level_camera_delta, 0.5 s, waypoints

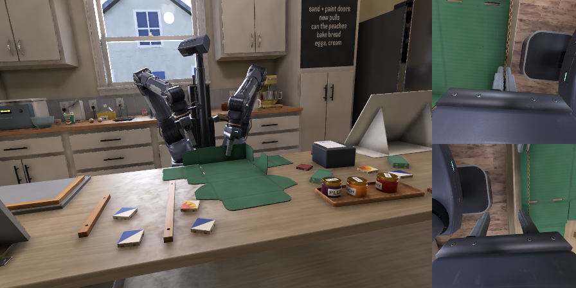R -123 224 1048, 26 96 2, 22 -4 -98, 60. L 38 281 1024, -24 97 -9, -22 3 98, 3. Base. Camera 1142, -1 22 97, 100 6 0

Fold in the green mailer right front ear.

R478559469501500500500 L500500500500500500498 B500500500
